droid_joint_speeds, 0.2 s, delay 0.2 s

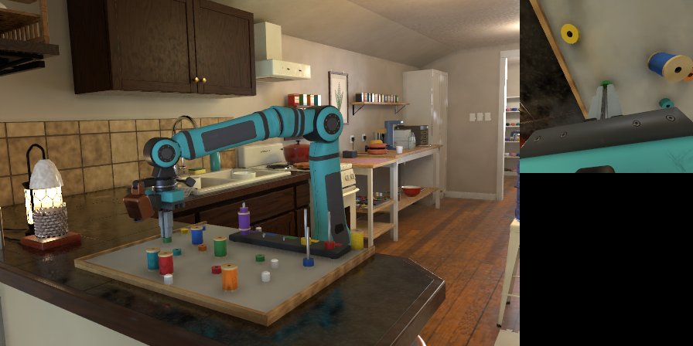R joints 0 1 101 1 79 -23, 645 17 39, 0 0 -100, -39 92 0, 6. Camera 1010 1173 337, -50 -86 -12, -86 51 -4

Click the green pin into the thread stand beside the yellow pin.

[-0.14, -0.15, -0.09, 0.00, 0.25, 0.15, 1.00]
